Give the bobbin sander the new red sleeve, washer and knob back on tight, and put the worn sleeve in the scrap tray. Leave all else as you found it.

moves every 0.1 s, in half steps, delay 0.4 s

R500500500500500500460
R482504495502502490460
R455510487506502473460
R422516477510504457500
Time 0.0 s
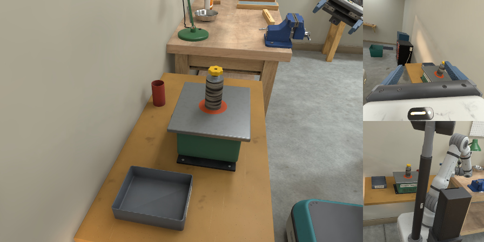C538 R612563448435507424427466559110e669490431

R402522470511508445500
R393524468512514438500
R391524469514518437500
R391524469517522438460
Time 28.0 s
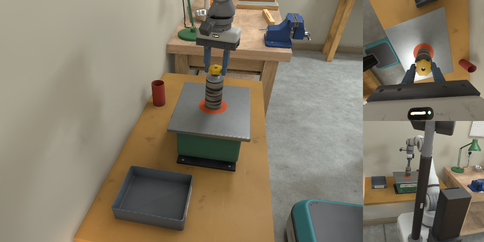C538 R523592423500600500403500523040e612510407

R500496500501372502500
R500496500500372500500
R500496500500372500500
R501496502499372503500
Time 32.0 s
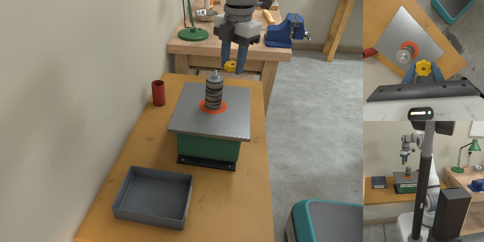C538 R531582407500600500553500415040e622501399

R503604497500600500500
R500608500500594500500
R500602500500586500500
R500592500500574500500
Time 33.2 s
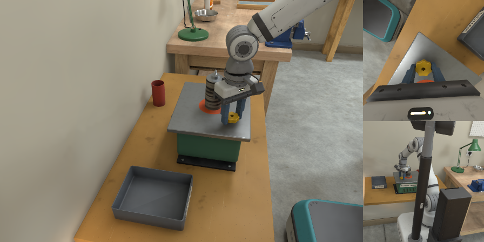C538 R534621402501600500411501454040e612510398

R500500500
hold
hold
R500476500
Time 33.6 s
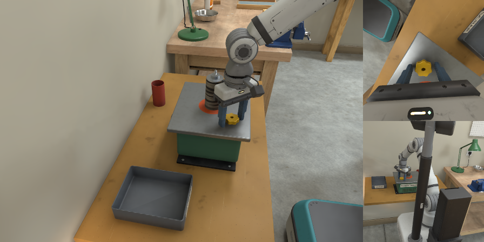C538 R534621402500600500411500454058e611510398

R500448500
R500416500
R502400499
R500388500
R501386502499504503492
R498392510496524511500
R493408520491546524500
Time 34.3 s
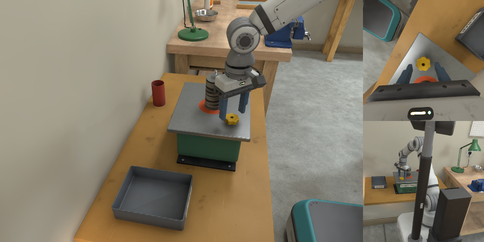C538 R534613402500600500411500453058e615507398

R489442531484566533500
R489478535475578537500
R485498537466584538500
R484500539460584539500
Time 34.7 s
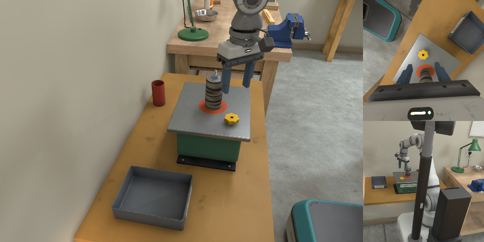C538 R534590402497600499409497459055e624500398

R486498539455582537500
R488498538450576535500
R486498534446568532500
R488496533445560528500
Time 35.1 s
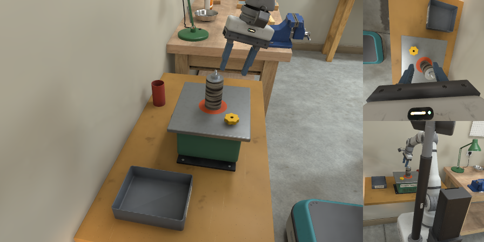C538 R531583409471595491405472511050e635493401

R490494533444554526500
R490494533441550525500
R490500528447542523500
R492514521457532516500
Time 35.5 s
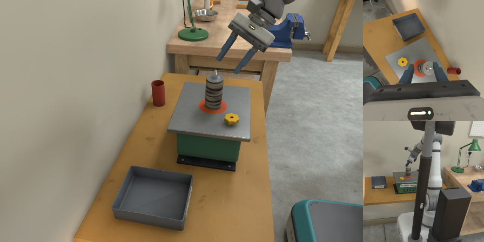C538 R529583416443580484434466567050e642490405

R495518513472518512500
R496512506487508506500
R499502503
hold
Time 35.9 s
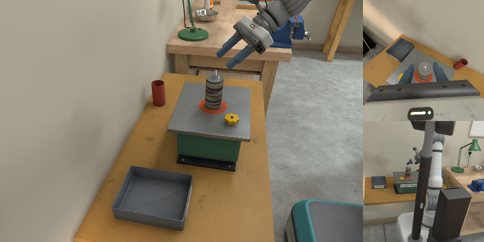C538 R527583423423561480469492595050e642491409

hold
hold
hold
hold
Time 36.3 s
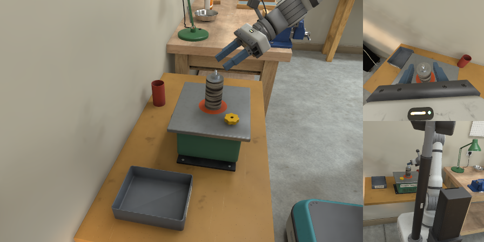C538 R526585425420556479475500597050e640492410

R487520495500500500490
R475538491
R471544493
R479528496
R493514499
R497506499500500500477
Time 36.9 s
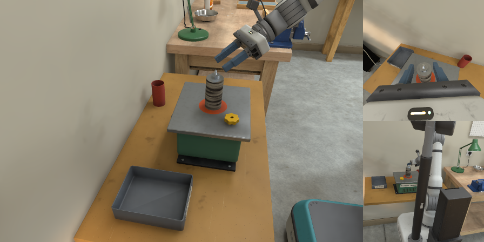C538 R525588424420556479475500597050e639492411

R498504501
hold
hold
hold
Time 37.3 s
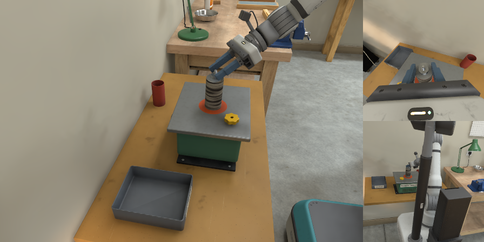C538 R522593423420556479475500597036e633496412

hold
R500502500500502500490
hold
R500500500500500500500
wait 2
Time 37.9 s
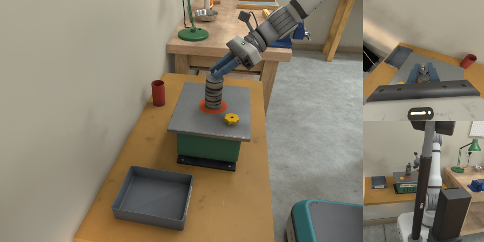C538 R521593423420556479474500597024e633496412

hold
hold
R500488500
R500472500
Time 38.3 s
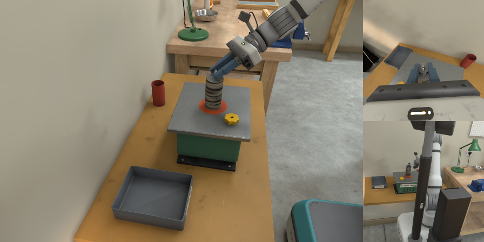C538 R521593423420556479475500597023e633496412

R500454500
R505450502
R523454514
R548466531
R573484547
R584508553
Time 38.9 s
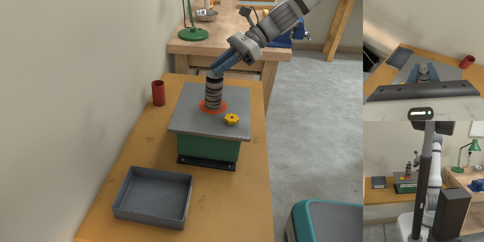C538 R521589423420556479475500597023e635495411

R572544545
R551576532
R525602518
R508608508
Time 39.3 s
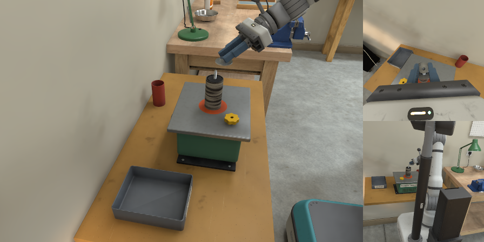C538 R532582430420556479475500597023e646490412

R501604502
R500594500
R500572500
R500552500
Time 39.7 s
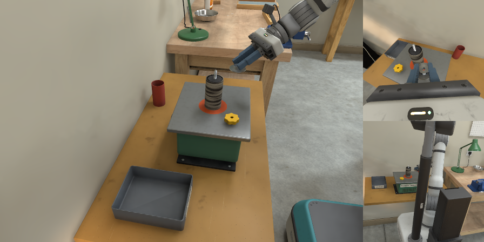C538 R541598436420556479475500597023e639494419

R500532500
R500520500500500500521
R500510500
hold
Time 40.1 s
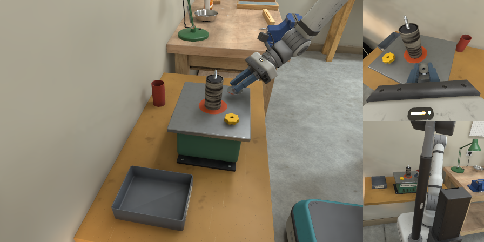C538 R541614436420556479475500597023e630501424

hold
hold
hold
hold
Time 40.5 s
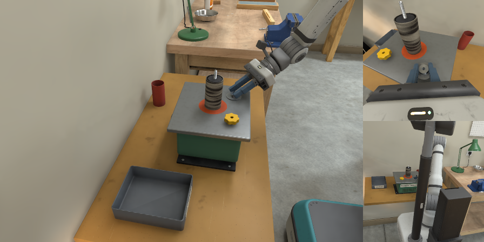C538 R541619436420556479475500597030e627503425

hold
R500484500
R498468496500500500532
R484456479499500503500
R467458460500500504500
R443460448500500504500
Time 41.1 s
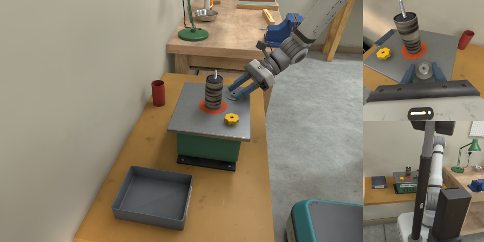C538 R541618436420556479475500597044e627503425

R429462446500500504500
R425474458499500503500
R432490473
R448498485
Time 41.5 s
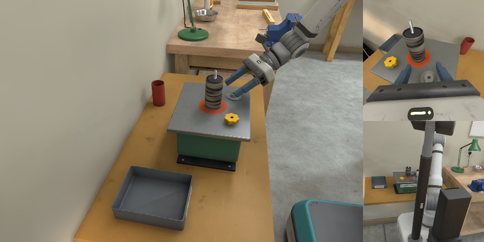C538 R535610429419555479475500597074e629500419

R464498492500500500474
R483498496
hold
hold
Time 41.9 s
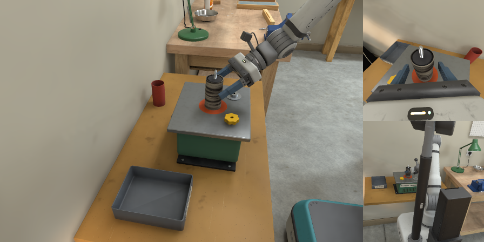C538 R521607423419554479475500597076e624502415

hold
R500500500500500500496
hold
hold
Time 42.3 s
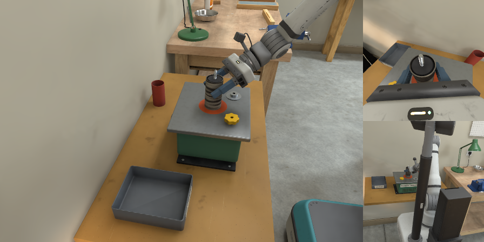C538 R519607422419554479475500597053e623503415

hold
R500484500
R500466500
R502438499
R502420499
R502400499
R502392499
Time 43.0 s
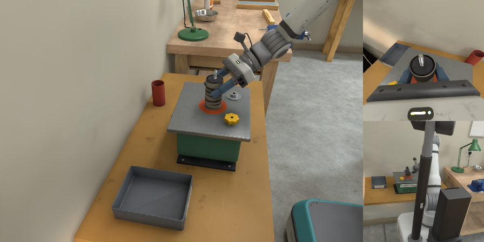C538 R519605422419554479475500597053e625501414

R499390498
R498402494
R480426474498498501500
R460456448
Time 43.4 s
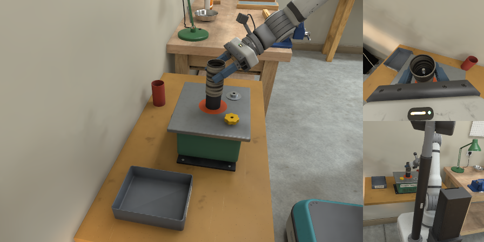C538 R519588422418554479475500597052e635494410

R440484426500496500500
R433502416500496500500
R435518415500496500500
R436532419500496500500
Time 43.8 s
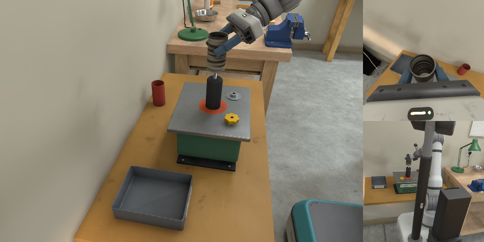C538 R518572420418554479475500597052e641491408

R437542420
R438548422499496503500
R441550423
R441550425500496500500
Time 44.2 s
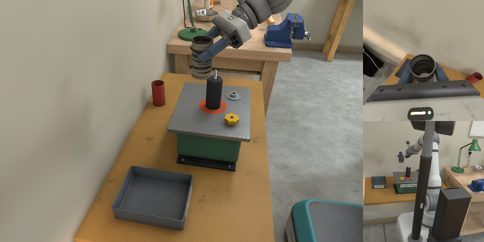C538 R504572402419554476472500596052e631496402

R441550423500496500500
R441550423
R441552423500496500500
R441550423
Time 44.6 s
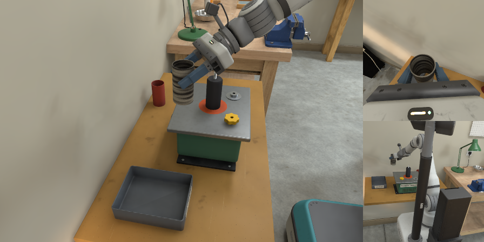C538 R491582387419554475470500595052e618504397

R440552426500496500500
R442554427
R448566435499498503500
R458578448499498503500
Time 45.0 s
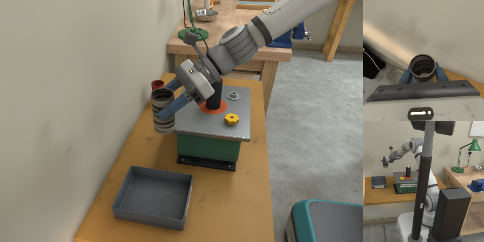C538 R480592371421554472467500594052e606515390

R474594470
R487598486
R497586497
R498564501
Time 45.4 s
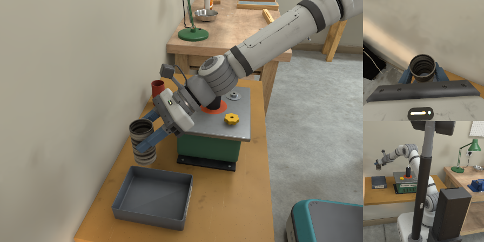C538 R470603358421554471466500594052e598526385

R501534502
hold
R503500501
hold
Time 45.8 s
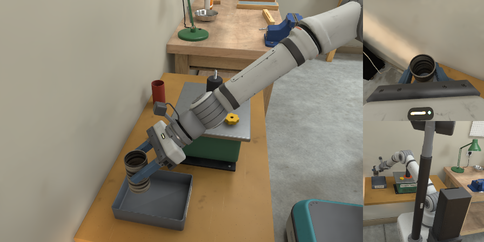C538 R466623354421553471465500594052e590541382

R500500500
R500512500
R500536500
R500558500
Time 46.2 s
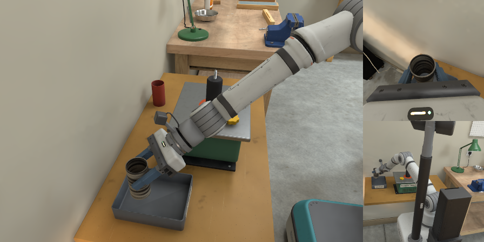C538 R467626354421553471465500594052e590542382

R498568501
R500560500
R500544500
R500526500
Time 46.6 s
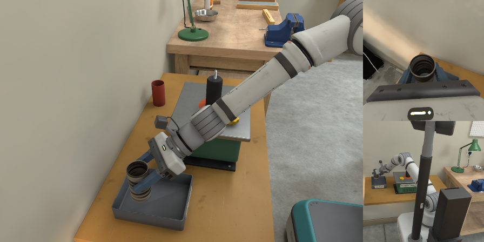C538 R467633354421554471465500594052e588546382

R500512500
R500506500500500500522
hold
hold
